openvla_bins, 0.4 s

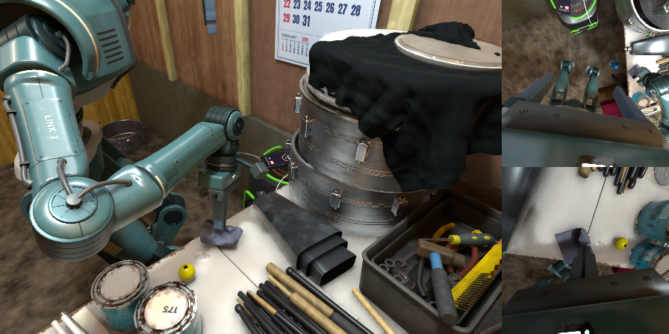R -65 117 638, -7 96 29, -28 26 -92, 2. L -98 -344 729, 2 82 57, 19 55 -81, 110. Camera 516, -2 -82 -57

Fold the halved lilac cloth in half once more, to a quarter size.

129 129 131 128 128 128 1 128 128 128 128 128 128 255
